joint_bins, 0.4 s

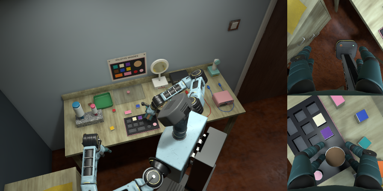R joints 62 79 -94 130 46 -54 140, 406 -262 38, 38 9 -92, 25 -97 0, 48, tips 19 -33 131, 19 32 131, -19 34 131, -19 -33 131. L joints 102 65 -90 119 -80 97 -35, 407 240 248, 0 0 -100, 0 -100 0, 112, tips 19 66 131, 19 -66 131, -19 -66 131, -19 66 131. Torso joints 688. Base. Camera -125 524 1440, 36 -52 -78, -85 -52 -5

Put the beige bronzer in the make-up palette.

128 128 128 128 128 128 128 111 128 128 128 128 128 128 128 127 128 128 128 128 128 128 128 128 128 128 128 255 128 128 128 128 128 128 128 128 128 128 128 128 128 128 128 128
